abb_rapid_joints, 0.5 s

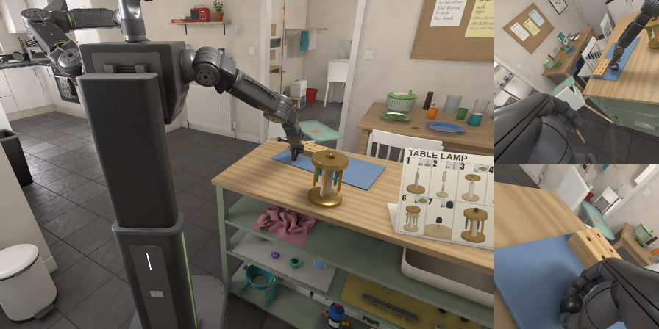R joints 28 55 -56 45 74 -17 8, 488 -566 841, 0 0 -100, 94 -35 0, 21, tips 13 21 105, 20 54 106, 5 56 105, -9 34 55, -18 33 50. L joints 128 51 -112 107 124 -55 -13, 481 123 1332, -1 -2 -100, -46 89 -1, 37, tips 12 -14 105, 19 -64 105, 5 -64 105, -8 -34 55, -18 -33 50. Torso joints 900. Base. Camera -842 -379 1476, 89 4 -45, 4 -100 -1
T_ROB_R: MoveAbsJ [28.3,54.8,-55.6,45.1,74.5,-17.1,8.4], vmax, fine, tool0;
T_ROB_R: g_MoveTo 21.5;
T_ROB_R: Set_thumb [12.9,21.0,104.6];
T_ROB_R: Set_index [20.0,54.1,105.8];
T_ROB_R: Set_middle [5.1,56.1,105.2];
T_ROB_R: Set_ring [-8.5,34.1,55.1];
T_ROB_R: Set_little [-18.0,32.6,50.1];
T_ROB_L: MoveAbsJ [128.4,50.8,-111.7,106.7,123.7,-55.4,-12.8], vmax, fine, tool0;
T_ROB_L: g_MoveTo 37.3;
T_ROB_L: Set_thumb [12.4,-14.3,104.6];
T_ROB_L: Set_index [19.5,-64.3,105.1];
T_ROB_L: Set_middle [5.5,-64.2,105.1];
T_ROB_L: Set_ring [-8.0,-34.1,55.4];
T_ROB_L: Set_little [-18.0,-33.2,49.5];
Set_torso [900.0];
Set_base [0.0,0.0,0.0];

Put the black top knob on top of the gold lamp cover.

T_ROB_R: MoveAbsJ [26.0,61.8,-54.8,56.5,63.9,-19.9,22.9], vmax, fine, tool0;
T_ROB_R: g_MoveTo 4.0;
T_ROB_R: Set_thumb [13.7,34.0,101.3];
T_ROB_R: Set_index [19.1,46.5,103.8];
T_ROB_R: Set_middle [5.1,52.1,104.1];
T_ROB_R: Set_ring [-8.5,34.1,52.1];
T_ROB_R: Set_little [-17.5,32.5,48.6];
T_ROB_L: MoveAbsJ [128.5,50.8,-111.7,106.8,123.7,-55.4,-12.7], vmax, fine, tool0;
T_ROB_L: g_MoveTo 37.2;
T_ROB_L: Set_thumb [12.6,-14.2,104.6];
T_ROB_L: Set_index [19.5,-65.0,105.0];
T_ROB_L: Set_ring [-8.0,-34.1,55.0];
T_ROB_L: Set_little [-17.7,-33.2,48.8];
Set_base [0.0,0.1,0.0];
